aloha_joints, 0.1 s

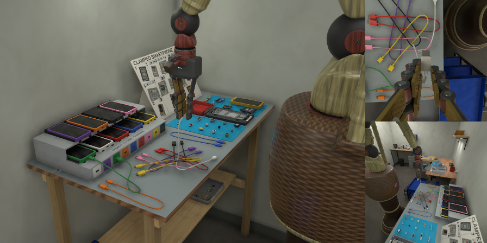R joints -12 7 34 110 -1 28 104, 467 87 235, 0 -1 -100, -100 2 0, 15. Torso joints 417. Base. Camera -38 994 662, 45 -80 -40, -87 -50 1
[-0.201, 0.130, 0.600, 1.918, -0.021, 0.496, 1.810, 0.11, 0.417, 0.000, 0.000, 0.000]

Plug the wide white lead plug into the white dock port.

[-0.248, 0.073, 0.547, 1.922, -0.005, 0.605, 1.773, 0.00, 0.417, 0.000, 0.000, 0.000]
